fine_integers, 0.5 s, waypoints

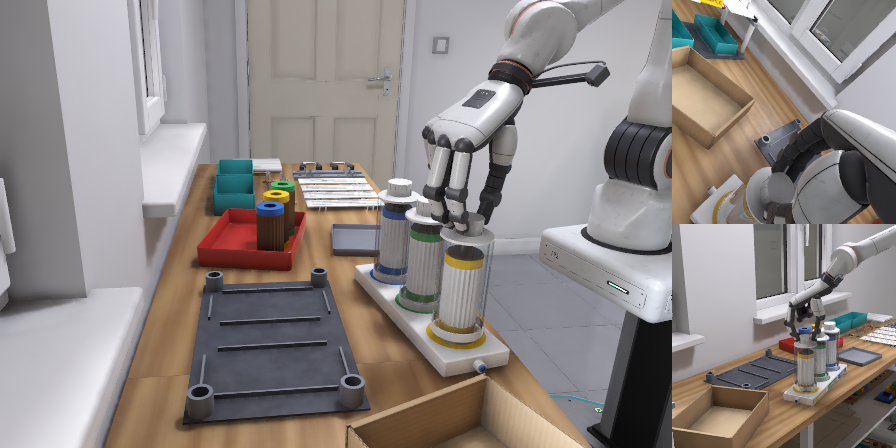R 533 117 230, -1 0 -100, 97 22 -1, 34, tips 21 37 177, 34 92 178, 9 93 178, -15 61 79, -31 59 72. Base. Camera 1004 759 484, -35 -87 -33, -93 37 3
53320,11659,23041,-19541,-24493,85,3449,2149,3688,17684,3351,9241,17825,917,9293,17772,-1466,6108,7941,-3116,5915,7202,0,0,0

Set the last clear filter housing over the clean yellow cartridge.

53262,11476,22871,-24149,-20072,163,1968,2515,7124,16631,3037,7231,17173,851,7779,17212,-1460,6082,7936,-3031,5875,7244,-1,-12,-4
